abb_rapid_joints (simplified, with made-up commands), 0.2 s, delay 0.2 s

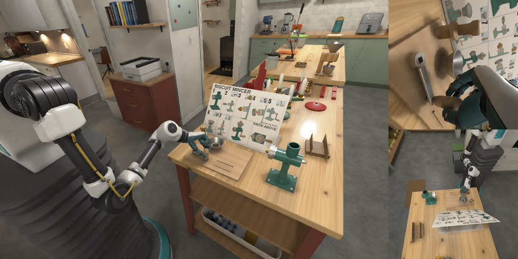R joints -8 16 109 -25 -66 0, 392 -421 928, -3 -64 -77, 100 -6 1, 21, tips 15 27 125, 24 63 126, 6 63 126, -10 40 66, -21 39 60. Torso joints 448. Base. Camera -173 -700 1492, 71 42 -56, 46 -89 -8
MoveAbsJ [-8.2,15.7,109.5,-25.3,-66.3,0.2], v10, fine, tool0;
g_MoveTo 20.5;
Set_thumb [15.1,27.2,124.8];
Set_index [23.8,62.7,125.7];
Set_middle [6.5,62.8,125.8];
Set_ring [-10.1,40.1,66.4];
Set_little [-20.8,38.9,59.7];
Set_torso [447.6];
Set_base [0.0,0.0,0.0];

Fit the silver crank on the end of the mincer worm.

MoveAbsJ [-8.0,15.8,109.8,-25.1,-66.8,-0.1], v10, fine, tool0;
g_MoveTo 1.9;
Set_thumb [18.9,61.9,110.0];
Set_index [21.7,47.2,119.2];
Set_middle [5.5,48.1,117.6];
Set_ring [-10.1,40.1,63.4];
Set_little [-20.9,38.9,56.7];
Set_base [-0.1,0.0,0.0];
